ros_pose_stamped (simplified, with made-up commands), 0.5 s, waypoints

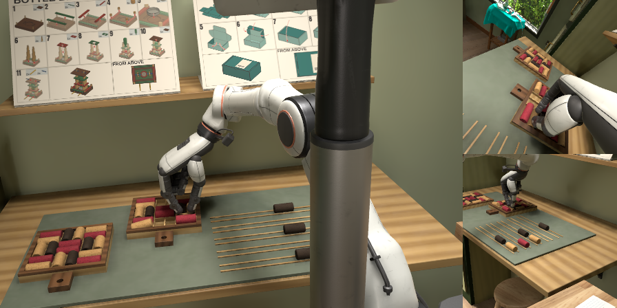R 699 194 61, 0 -1 -100, 17 99 -1, 0, tips 21 51 176, 23 82 178, 9 62 106, -14 57 94, -30 56 85. Base. Camera -401 340 629, 90 -23 -36, -27 -96 -6
pose: {position: {x: 0.6993, y: 0.1944, z: 0.0615}, orientation: {x: -0.083, y: -0.997, z: 0.004, w: 0.002}}
gripper: {position: 0.0000}
thumb: {thumb_x: 0.0214, thumb_y: 0.0511, thumb_z: 0.1765}
index: {index_x: 0.0225, index_y: 0.0820, index_z: 0.1779}
middle: {middle_x: 0.0091, middle_y: 0.0622, middle_z: 0.1058}
ring: {ring_x: -0.0137, ring_y: 0.0568, ring_z: 0.0939}
little: {little_x: -0.0304, little_y: 0.0558, little_z: 0.0847}
base: {forward: 0.0000, left: 0.0000, turn_left: 0.000}

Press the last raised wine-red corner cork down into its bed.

pose: {position: {x: 0.6731, y: 0.1988, z: 0.0569}, orientation: {x: -0.084, y: -0.997, z: -0.001, w: -0.001}}
gripper: {position: 0.0003}
thumb: {thumb_x: 0.0216, thumb_y: 0.0512, thumb_z: 0.1768}
index: {index_x: 0.0218, index_y: 0.0830, index_z: 0.1783}
middle: {middle_x: 0.0091, middle_y: 0.0621, middle_z: 0.1058}
ring: {ring_x: -0.0138, ring_y: 0.0568, ring_z: 0.0940}
little: {little_x: -0.0302, little_y: 0.0559, little_z: 0.0848}
base: {forward: 0.0001, left: 0.0001, turn_left: 0.000}
